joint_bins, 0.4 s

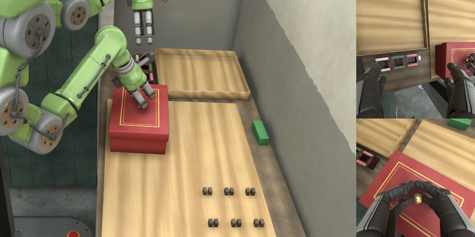R joints -55 -29 55 89 134 108 -101, 366 127 898, 41 25 -88, 49 -87 -2, 0, tips 19 -9 146, 18 5 146, -18 19 147, -18 -11 147. L joints 46 -30 93 51 125 165 152, 378 397 958, 14 -28 -95, -12 -96 27, 126, tips 18 74 147, 18 -74 147, -18 -74 147, -18 74 147. Torso joints 712. Base. Camera 262 -1077 1762, 14 78 -61, 99 -9 11

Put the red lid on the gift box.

128 128 128 128 128 128 128 79 128 115 129 128 144 129 128 136 129 128 115 129 128 128 128 128 128 128 128 255 128 128 128 128 128 128 128 128 128 128 128 128 128 128 128 128
